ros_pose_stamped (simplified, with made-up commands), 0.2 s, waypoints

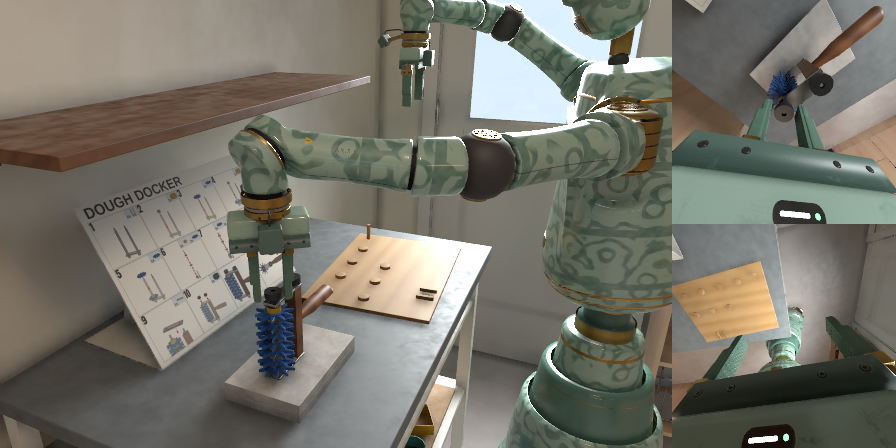R 495 -120 361, 0 0 -100, 0 -100 0, 110. L 522 596 179, -1 0 -100, -85 -53 1, 33. Base. Camera 179 1216 552, 34 -87 -36, -93 -36 -1
right_pose: {position: {x: 0.4953, y: -0.1202, z: 0.3610}, orientation: {x: 1.000, y: 0.000, z: -0.001, w: 0.000}}
right_gripper: {position: 0.1100}
left_pose: {position: {x: 0.5220, y: 0.5959, z: 0.1785}, orientation: {x: 0.873, y: -0.487, z: -0.003, w: 0.002}}
left_gripper: {position: 0.0333}
base: {forward: 0.0000, left: 0.0000, turn_left: 0.000}

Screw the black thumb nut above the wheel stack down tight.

right_pose: {position: {x: 0.4952, y: -0.1202, z: 0.3611}, orientation: {x: 1.000, y: 0.000, z: 0.000, w: 0.000}}
left_pose: {position: {x: 0.5218, y: 0.5961, z: 0.1784}, orientation: {x: 0.874, y: -0.486, z: -0.003, w: 0.003}}
left_gripper: {position: 0.0202}
